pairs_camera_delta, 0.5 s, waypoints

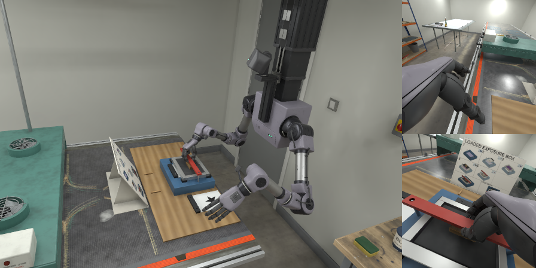R -72 169 1804, 5 99 15, -92 10 -38, 22, tips 15 28 124, 22 65 125, 5 65 126, -11 40 58, -27 36 54. L 57 302 1176, -54 51 67, 61 -32 73, 96, tips 15 12 123, 26 -105 124, 5 -106 125, -16 -106 122, -40 -102 103. Base. Camera 1095, 7 -89 -44

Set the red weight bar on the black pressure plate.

R: position x=-1 y=+9 z=+5 grip=-15 thumb thumb_x=+3 thumb_y=+29 thumb_z=-11 index index_x=-1 index_y=-16 index_z=-5 middle middle_x=+0 middle_y=-16 middle_z=-7 ring ring_x=+0 ring_y=+0 ring_z=+0 little little_x=+0 little_y=+0 little_z=+0 | L: position x=+0 y=+0 z=+0 thumb thumb_x=+0 thumb_y=+0 thumb_z=+0 index index_x=+0 index_y=+0 index_z=+0 middle middle_x=+0 middle_y=+0 middle_z=+0 | base forward=+0 left=+0 turn_left=+0.0
